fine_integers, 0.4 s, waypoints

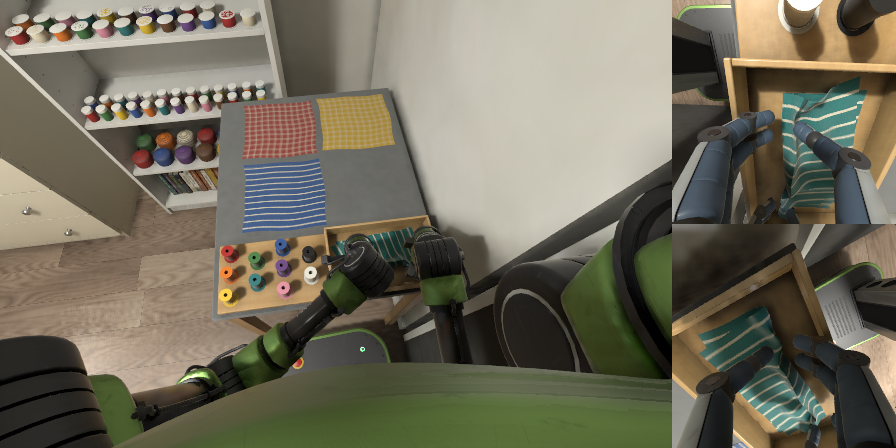R 304 -258 59, 0 0 -100, -91 41 0, 22, tips 0 -20 146, 12 18 147, -12 19 147. L 313 -106 58, 0 0 -100, 99 -11 0, 21, tips 0 19 146, 12 -19 147, -12 -18 147. Base. Camera 92 -12 808, 43 -8 -90, -18 -98 0
30391,-25816,5923,17083,-26344,-4,2176,0,-2017,14585,1151,1846,14657,-1151,1892,14661,31321,-10596,5779,-23352,-20979,-31,2078,0,1935,14580,1151,-1859,14665,-1151,-1846,14672,0,0,0

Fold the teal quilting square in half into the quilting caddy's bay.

29506,-25837,9250,17044,-26323,4,3416,0,-2617,14585,1151,2546,14657,-1151,2492,14661,30410,-10534,9149,-23326,-21014,54,3390,0,2585,14580,1151,-2459,14665,-1151,-2496,14672,0,41,-3
